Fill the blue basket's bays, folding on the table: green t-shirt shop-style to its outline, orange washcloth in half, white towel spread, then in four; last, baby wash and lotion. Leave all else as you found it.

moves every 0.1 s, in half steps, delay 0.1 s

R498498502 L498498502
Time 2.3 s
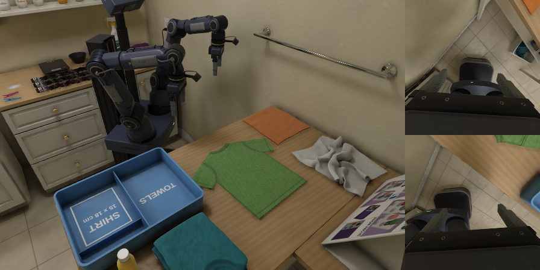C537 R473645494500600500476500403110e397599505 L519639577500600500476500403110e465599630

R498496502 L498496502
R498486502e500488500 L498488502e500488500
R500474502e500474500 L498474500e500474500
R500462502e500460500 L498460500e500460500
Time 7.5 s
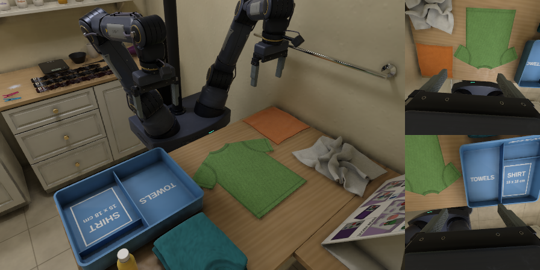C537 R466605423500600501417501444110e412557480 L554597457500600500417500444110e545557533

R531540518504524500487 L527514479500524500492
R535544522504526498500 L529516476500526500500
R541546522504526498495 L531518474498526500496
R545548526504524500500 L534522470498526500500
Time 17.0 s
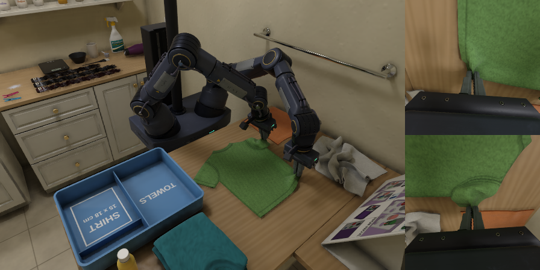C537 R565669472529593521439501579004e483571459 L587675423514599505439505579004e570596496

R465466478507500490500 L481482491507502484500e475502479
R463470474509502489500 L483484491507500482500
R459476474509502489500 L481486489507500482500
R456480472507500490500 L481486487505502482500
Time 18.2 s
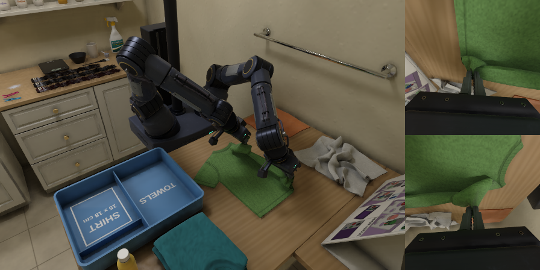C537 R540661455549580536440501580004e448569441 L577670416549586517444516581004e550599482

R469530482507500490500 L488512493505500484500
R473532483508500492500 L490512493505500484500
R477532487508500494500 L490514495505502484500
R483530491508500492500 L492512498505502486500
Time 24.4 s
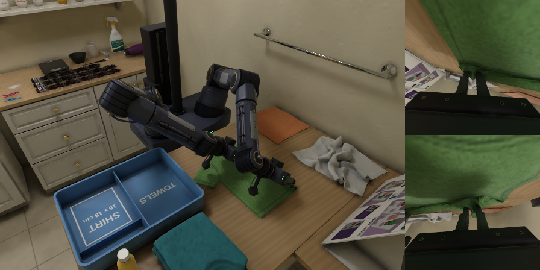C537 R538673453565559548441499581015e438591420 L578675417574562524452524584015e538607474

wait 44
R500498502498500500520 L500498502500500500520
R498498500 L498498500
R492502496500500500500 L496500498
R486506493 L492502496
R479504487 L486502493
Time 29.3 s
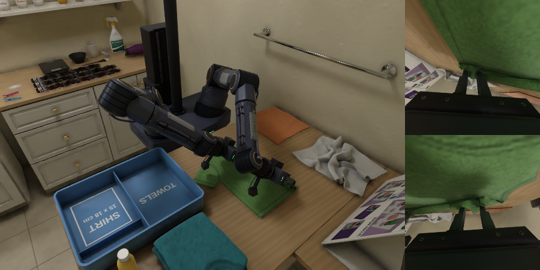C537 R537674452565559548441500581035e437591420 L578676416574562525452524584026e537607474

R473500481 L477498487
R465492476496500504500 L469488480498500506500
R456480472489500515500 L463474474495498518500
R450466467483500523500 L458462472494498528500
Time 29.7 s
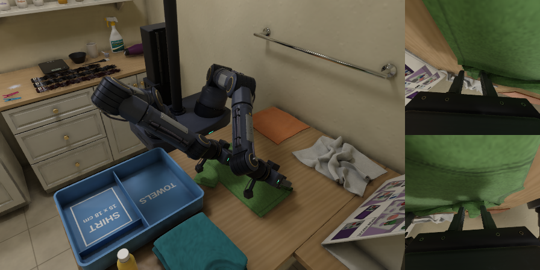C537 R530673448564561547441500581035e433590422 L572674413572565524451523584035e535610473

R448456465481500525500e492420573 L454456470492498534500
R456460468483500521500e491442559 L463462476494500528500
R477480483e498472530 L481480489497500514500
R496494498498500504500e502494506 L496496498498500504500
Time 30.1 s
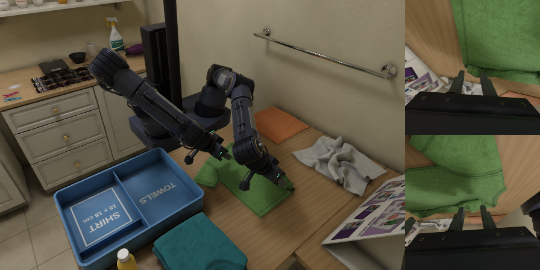C537 R521666441554575539441500581035e430574435 L564667407557579522446516583035e533611472

L500500502
R500498502
hold
R506500508496500504500 L506498506496500504503
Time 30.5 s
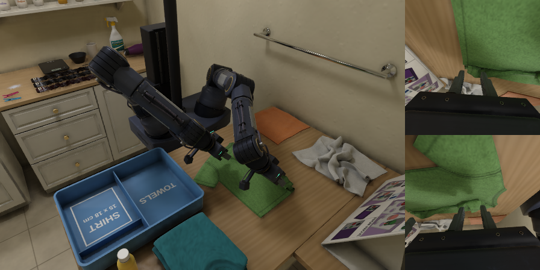C537 R521666441553575539441500581035e430573436 L564667407557580521446516583035e533611472

R519500515489500515500 L515498511493500512500
R533500524483500521503 L525498521489502519495
R544498528483500523500 L531498524487502523500e570452538
R548498531483500523500 L536496528487502523493
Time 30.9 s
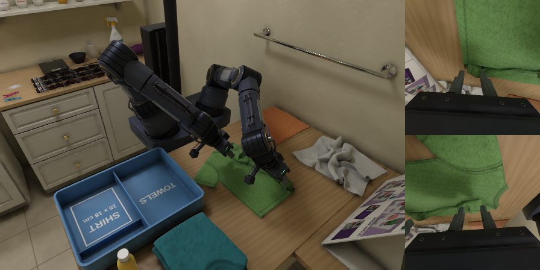C537 R525666444545583533441500581035e437570439 L567667409549586517445516582038e539604476

R550496535483500523500 L538496530487500523500
R556496539481500523495 L540496534487500523496
R558500539481500523500 L542500536487502523500
R558504539481500523494 L542506534487502523500
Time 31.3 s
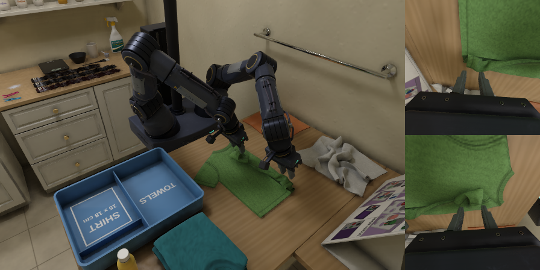C537 R536666451530593522441500581038e453566445 L575666415535593508443514581026e554595485

R556510537483500523504 L538514532487502523500
R548520531483500521500 L527524525487500521496
R537532526483500521500 L517534517487500521500
R523540517481500523500 L505538510487502523500
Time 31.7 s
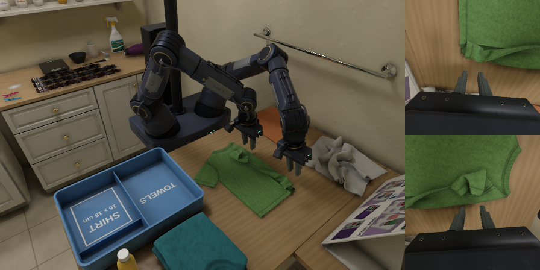C537 R547669457514598511441500581032e471567453 L582670420520598499442512581022e566592496

R508542506483500523500 L498536502487502523500
R492530494487500517503e539520512 L490524495491500517500
R477514485 L477512487
R467500478498500502496 L471500482498500502503
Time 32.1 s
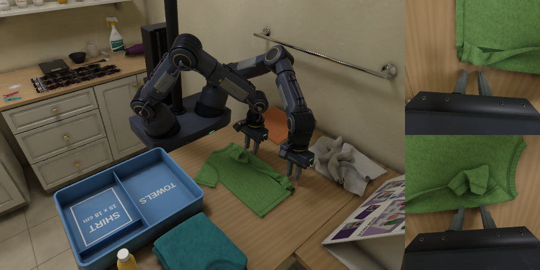C537 R549677458500600500441500581035e485572459 L582677420506599492441510580022e573595500

R463496476 L469496480
R465496476500500500495 L471498482
R465496476 L471498482500500500497
R465496476 L471498482
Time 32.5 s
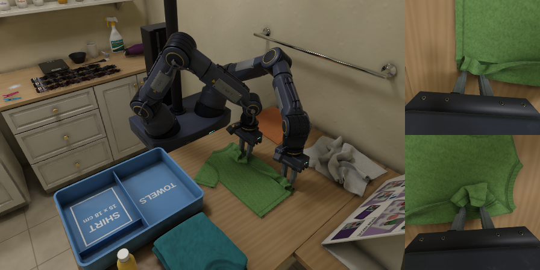C537 R541676452500600500441500581030e479569457 L575677416506599491441510580025e570596496

R465496478 L471496482
R465496476 L469498482500500500494
R461498474 L471498480
R460498472 L471498480
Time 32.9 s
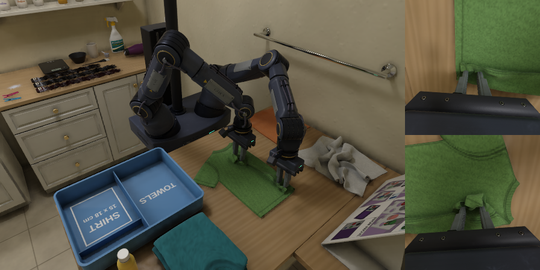C537 R534676448500600500441500581030e474568455 L570677412506599492441510580019e567597493

R458498472 L469498480
R460498472 L471498480
R456500472 L469498480
R460492472 L471492480
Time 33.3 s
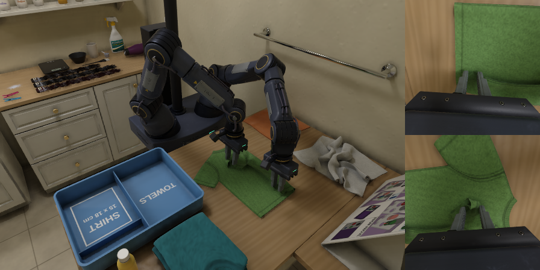C537 R525676441500600500441500581030e467566453 L563677407506600492441510580019e562599488

R465478476 L471480482
R467468478 L469470482
R467466480e458490496 L469466480
R475474483 L475474485
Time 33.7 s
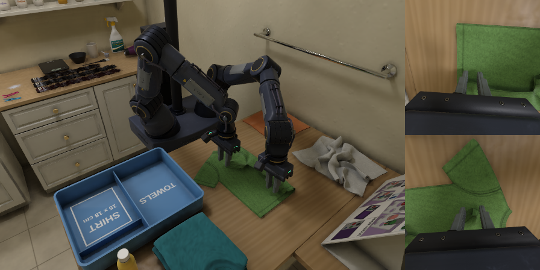C537 R518671436500600500441500581030e461564453 L558673403506599492441510580019e558599485

R485486491
L498496500
hold
hold
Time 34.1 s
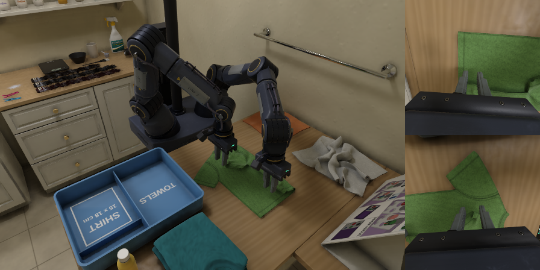C537 R516669434500600500441500581030e456563453 L556670401506599492441510580019e555600484

R496498498500484500500 L496498498498486500505
R492498494500468500500 L494496494494470502500
R488496493500460500500 L492494492492462504500e498500498
R486496493500460500500 L492494492492460504503e498502498
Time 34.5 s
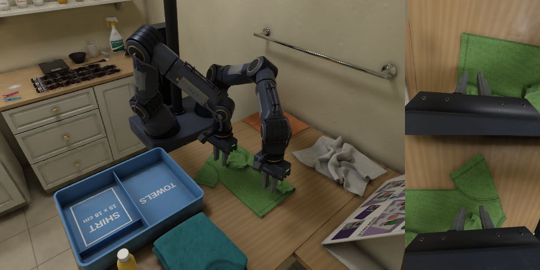C537 R515669433500600500430500572030e455563452 L555670400506599490431511571023e555599484

R483496491500460500500 L489494491494460504500e492504494
R481498487500460500500 L487494489494460504500e488502493
R479498487500460500500 L487494489494462504500e486502493
R479498487500462500500 L487496489494462502500e485504491
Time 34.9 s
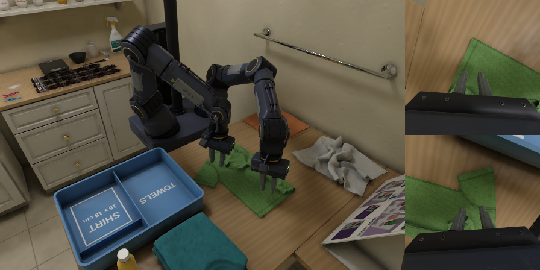C537 R512668431500600500412500548030e452563450 L553669398506599487413511548022e553599483

R479498487500462500500 L487498487494462502500
R479500487500460500500 L485498487492462504500
R477502485500460500500 L485500487492462504500
R479502485500462500500 L485502487494460504503
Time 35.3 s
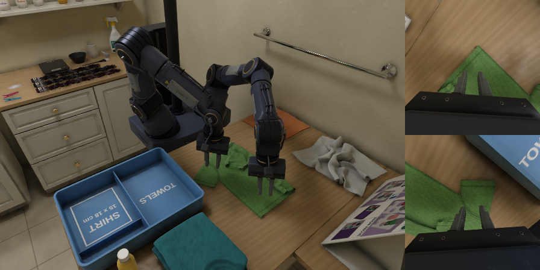C537 R507669428500600500402500522030e448564449 L550669395507599485403510522022e550600481

R479504485500462500500 L487506487494460504500
R479508487500460500500 L487508489494462502500
R481508487500460500500 L489508491492462502500
R481510487500460500500 L489508491492462504500
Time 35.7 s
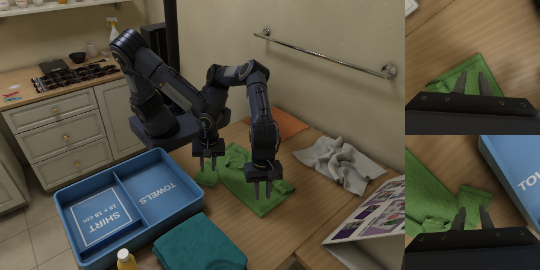C537 R503670424500600500400500493030e444564447 L547670392510598483401508493025e547601479

R483510489500462500500 L492510492492462504500
R485512491500462500500 L492510492494462504500
R488510493498462500500 L494510494494462504500
R490512493498460500500 L496508494494460504503
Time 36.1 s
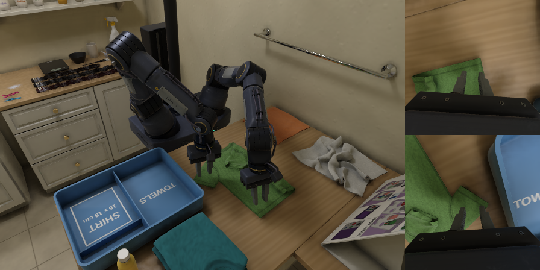C537 R500672421500600500406500466030e442566445 L546673389511598481406504466025e544602478

R492510494500460500500 L496508496492460502500
R494508496500464500500 L496508498494464502500
R496504498500476500500 L498504502496478502500
hold
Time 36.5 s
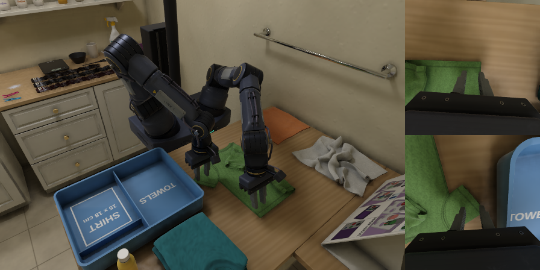C537 R498675420500600500418500442030e441567443 L545675388514597481419500442027e541602477

hold
L500498502
hold
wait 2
R498510504 L500510502
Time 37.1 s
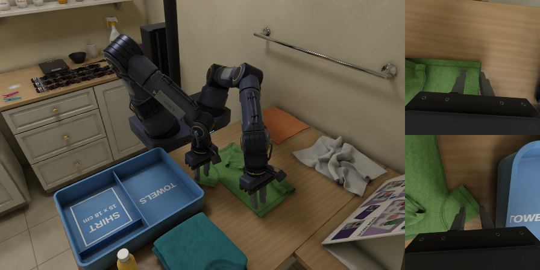C537 R498675420500600500419500441030e441567443 L545675388514597481419500441028e541602477

R496522506 L498520500
R494528506 L498524500
R494524506 L498518500
R496516506 L498514500
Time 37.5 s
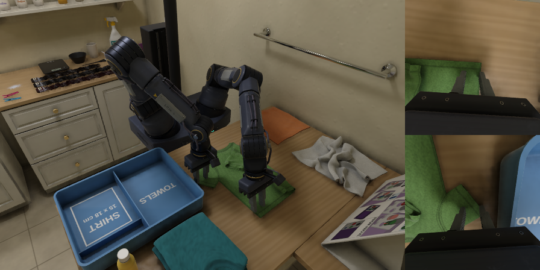C537 R497680421500600500419500441030e442568441 L544679388514597481419500441028e540605476

R498508504 L500510502
R500504504 L500504502
hold
hold
R500504504500500500495 L500504502500500500494
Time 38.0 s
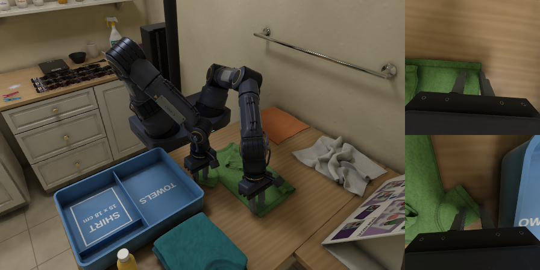C537 R497680421500600500419500441030e442569441 L544680388514597480419500441028e540605475

hold
hold
hold
hold
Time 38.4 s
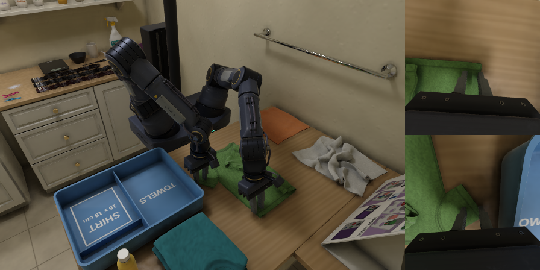C537 R497680421500600499419500441025e442569441 L544680387515597480419500441022e540605475

hold
R500504504502500500494 L500504504500500502496
hold
R502504506500500500495 L502504504500500500495
L504504506
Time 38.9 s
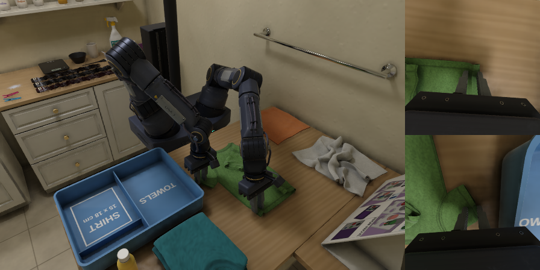C537 R497680421500600500419500441015e443569441 L544680388514597480419500441014e540605475

R504504506500500500495 L504504506500500500496
R504504508 L504504508
R504504508500500500497 L504504506500500500497
R504504508 L506504506
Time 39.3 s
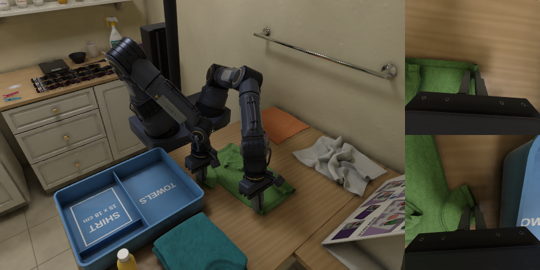C537 R497680421500600500419500441010e443569441 L545680388514597480419500441009e541605476

R504504506502500500495 L504504506
R504504506 L506504506
R504504508 L506504508
R506504508e502506494 L506504508
